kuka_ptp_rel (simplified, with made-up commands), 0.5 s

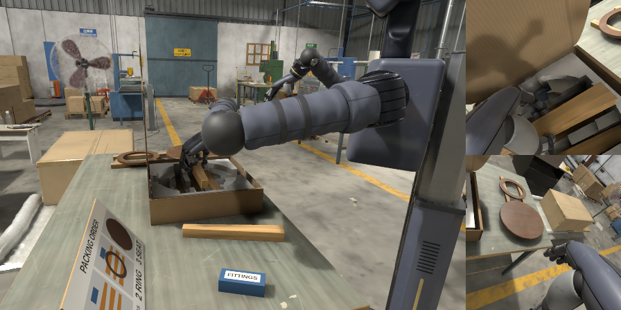R joints 70 63 -44 133 68 -99 58, 448 -248 266, 0 0 -100, 100 0 0, 96, tips 15 -12 123, 21 106 124, 4 106 125, -13 107 122, -28 104 102. L joints 75 40 -82 105 46 -90 112, 576 167 100, 6 -23 -97, -72 -68 12, 26, tips 15 -27 124, 23 -68 125, 6 -68 125, -10 -43 56, -22 -42 51. Torso joints 681. Base. Camera 44 923 428, 44 -85 -30, -88 -47 3

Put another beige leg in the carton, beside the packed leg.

L: PTP_REL {A1 -1.34, A2 -0.14, A3 -0.50, A4 -0.47, A5 -1.36, A6 1.07, A7 0.39}
L: GRIP(10.5)
